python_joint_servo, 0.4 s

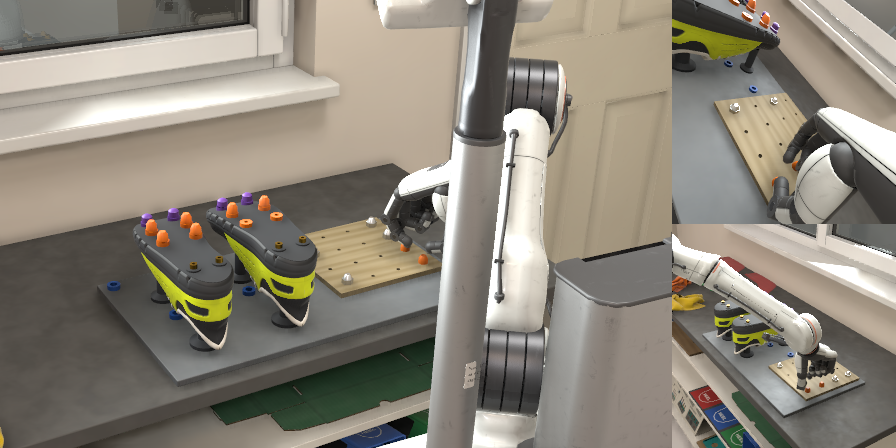R joints 34 29 93 29 62 -113, 633 -223 49, 0 2 -100, 82 57 1, 12, tips 24 43 154, 24 91 157, 9 62 105, -14 57 94, -30 55 85. Torso joints 395. Base. Camera -916 758 981, 80 -42 -44, -45 -89 4
arm.servo_j([0.595, 0.506, 1.632, 0.512, 1.086, -1.969])
arm.gripper.move(0.012)
arm.move_thumb(0.024, 0.043, 0.154)
arm.move_index(0.024, 0.091, 0.157)
arm.move_middle(0.009, 0.062, 0.105)
arm.move_ring(-0.014, 0.057, 0.094)
arm.move_little(-0.030, 0.055, 0.085)
torso.move(0.395)
base.move(0.000, 0.000, 0.000)

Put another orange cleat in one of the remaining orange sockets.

arm.servo_j([0.609, 0.542, 1.624, 0.530, 1.062, -2.000])
arm.move_index(0.024, 0.090, 0.157)
arm.move_middle(0.009, 0.062, 0.104)
arm.move_ring(-0.014, 0.057, 0.093)
arm.move_little(-0.031, 0.056, 0.084)
